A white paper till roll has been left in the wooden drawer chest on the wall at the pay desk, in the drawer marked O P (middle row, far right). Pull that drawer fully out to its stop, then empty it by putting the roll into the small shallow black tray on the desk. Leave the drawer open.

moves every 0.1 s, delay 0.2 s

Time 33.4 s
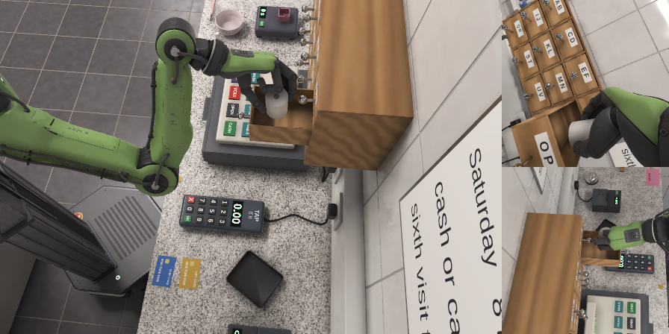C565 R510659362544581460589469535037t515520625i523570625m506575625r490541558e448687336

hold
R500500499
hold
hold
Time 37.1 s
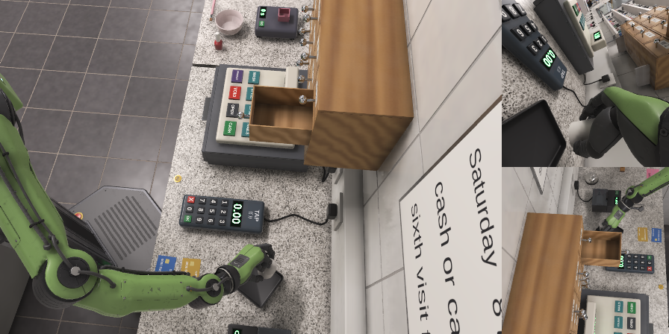C565 R504759296553585493537485592037t515520625i524570625m507575625r489543556e415675277

R494502497
R498500500500499500500
hold
hold
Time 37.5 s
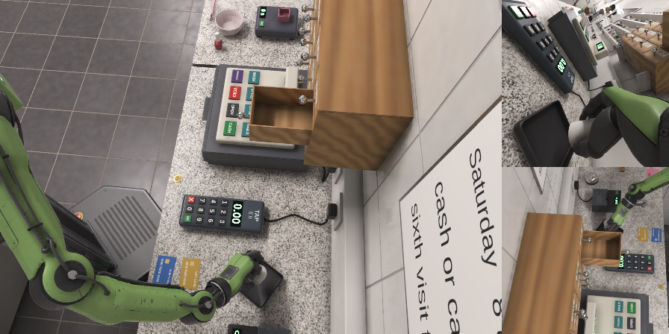C565 R499761294553585498532483593037t515520625i524570625m507575625r489543556e414677277

R499505500499502499500
R499510501499503497500
R498516502499504496500
R498519501498505495500
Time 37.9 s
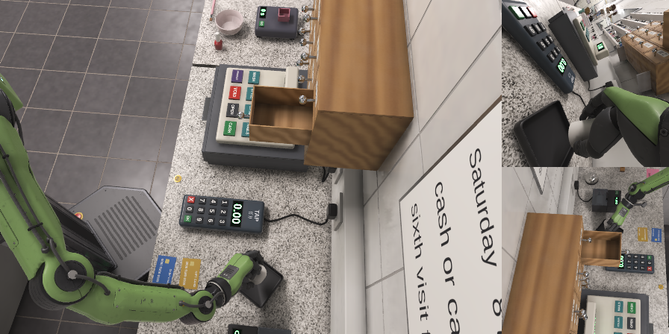C565 R499763294554584496533483593037t515520625i524570625m507575625r489543556e413679277

R498519501498504495500
R499516501499504495500
R499513501499503496500
R499511501499502497500
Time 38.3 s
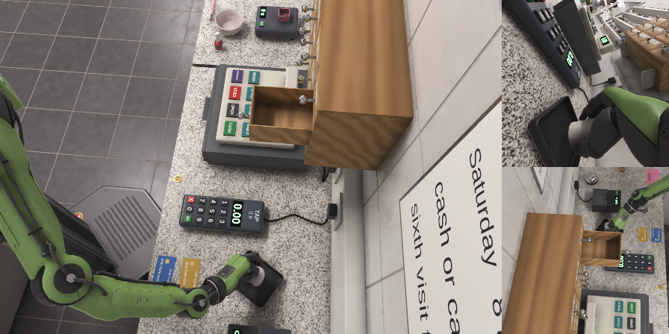C565 R499770294559580491537483591037t515520625i524570625m507575625r489543556e409688280

R499508501500502498500
R499506501
R499504501500501499500
R500503501
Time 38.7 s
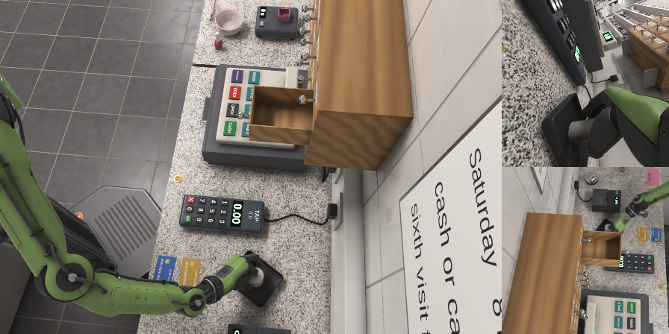C565 R499774294562578489540481590037t515520625i524570625m507575625r489543556e407692282

hold
hold
R500501500
hold
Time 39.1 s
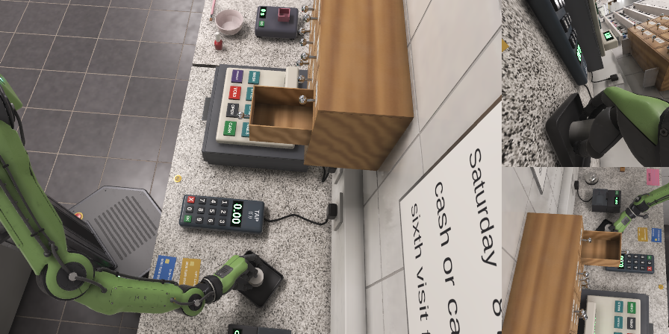C565 R498775295562577488540481590037t515521625i524570625m507575625r489543556e407693282

hold
Rt501507499i499497499m500496499
Rt500499500i500499500m500499500
Rt500498500i500502500m500501500
Rt500498500i500503500m500503500
Rt500497500i500504500m500504500
Rt500495500i500508500m500506500r500499502
Rm500503500r500498506
Rt500498500m500499500r501497507
Rm500498500r501498506
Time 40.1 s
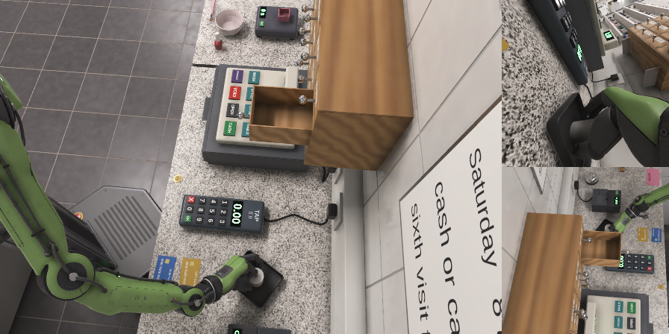C565 R498775294562577488540481590046t515516625i524575625m507580625r489543556e407693282

Rr500499504
Rr500500503
hold
R499499501
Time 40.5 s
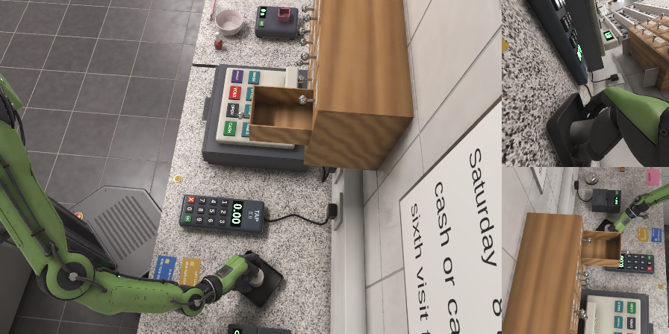C565 R498775294562577488540481590050t514514625i524579625m507579625r490540564e407693282

R497499502500499501500
R495498502501498501500
R494497503502497502500
R493496504502497503500
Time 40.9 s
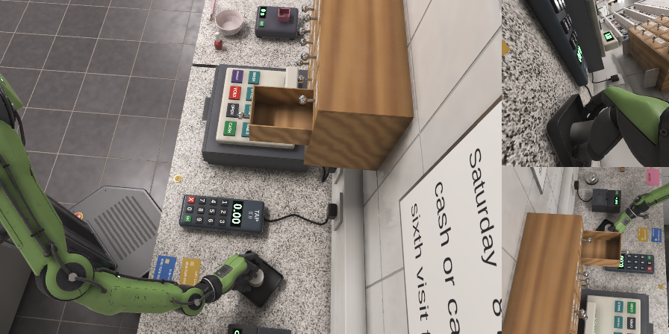C565 R498775295562578489539481590050t514514625i524579625m507579625r490540566e407693282

R492495507502496503500
R491494510503495503500
R490492513504494504500
R489490518505493505500t501492500i500508500m500508500
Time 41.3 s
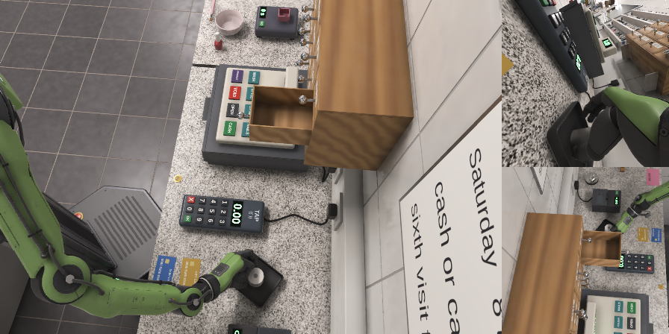C565 R494773298559581496535479592050t514514625i524579625m507579625r490540566e407689279

R487488524505491505500t501483500i500517500m500517500
R487488526505491505500t501478499i500523499m500524500
R488490525505493505500t500481498i499519499m500519500
R491492521504495504500
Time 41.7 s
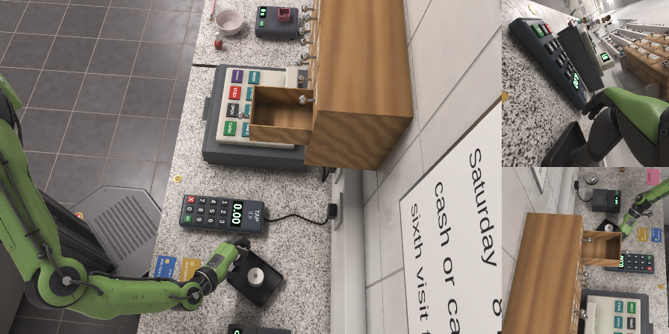C565 R489769308553585508525475593081t515499625i524596626m507595626r490540566e408683277

R493495515503496502500
R496497509
Rt500499500
R499499501
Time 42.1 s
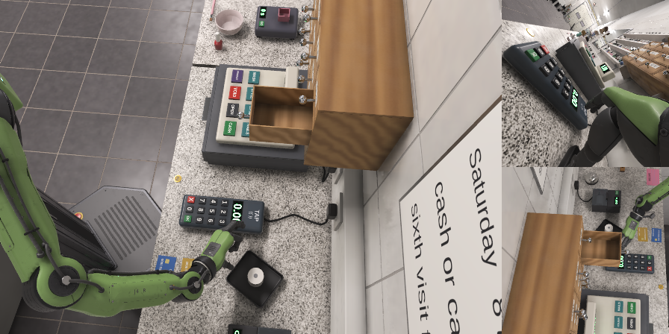C565 R486767314549586515521472594096t515489623i523605625m507606626r490540566e409681276

hold
R499499500500500500500
R499497500500499501500
R499494500500497502500
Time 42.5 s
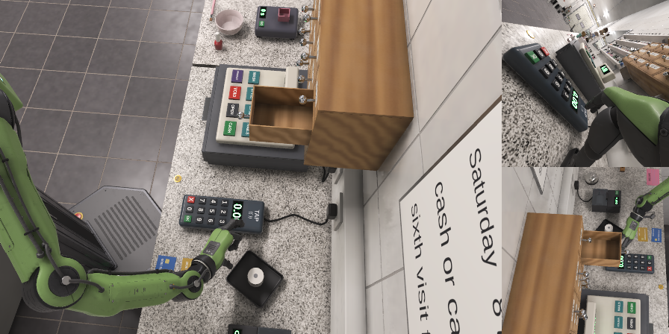C565 R486767315549586515521472594096t515488623i523605625m507606626r490540566e409681276

R498490500501495503500
R497486500503494505500
R496482500504492506500
R495478499505490506500
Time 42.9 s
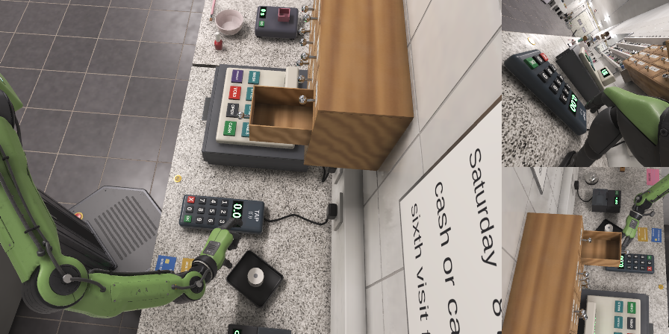C565 R485763315543588520516471594096t515488623i523605625m507606626r490540566e412676275

R494476499507489506500
R493475499508490506500
R494477499507491506500
R495480500506492504500
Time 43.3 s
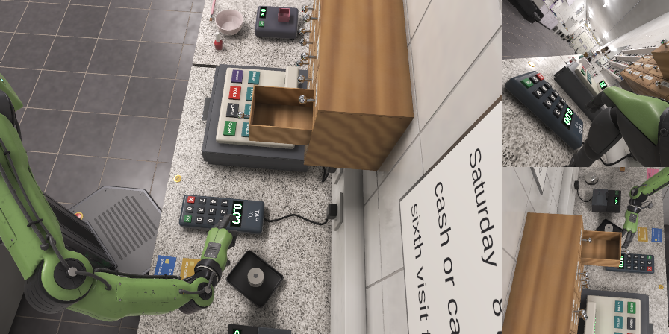C565 R482753315531589534505463593096t515488623i523605625m507606626r490540566e417670276

R496484500505494503500
R497488500504495502500
R498492500502497502500
hold
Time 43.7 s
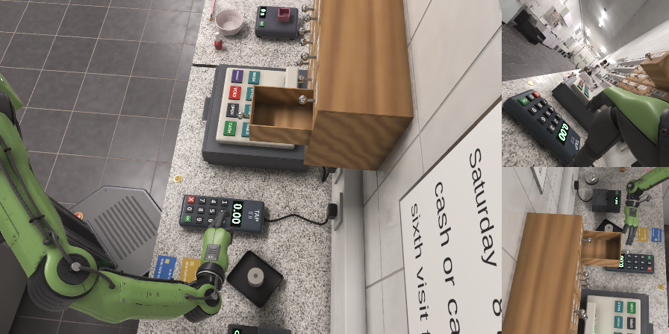C565 R480746315523587543498456590096t515488623i523605625m507606626r490540566e419668277

hold
hold
hold
hold
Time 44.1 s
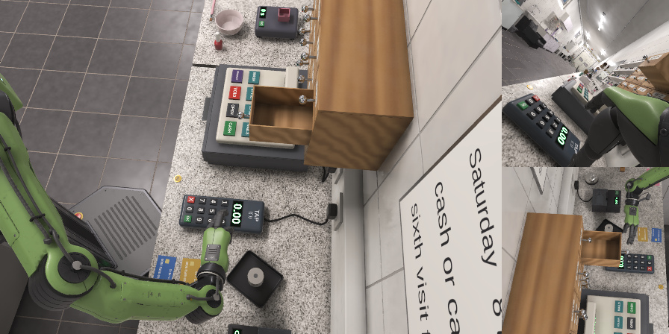C565 R480745315522587544498456590096t515488623i523605625m507606626r490540566e419667277

hold
hold
hold
hold
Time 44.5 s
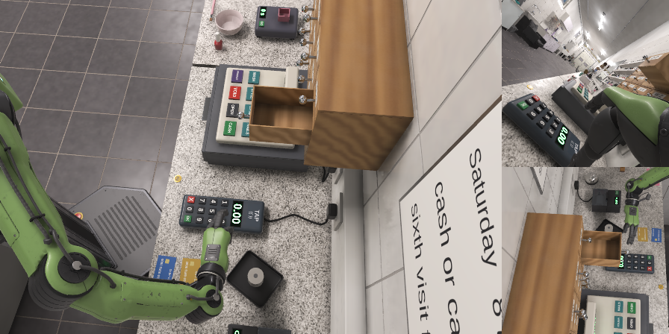C565 R479745315522587544498456590096t515488623i523605625m507606626r490540566e419667277

hold
hold
hold
hold
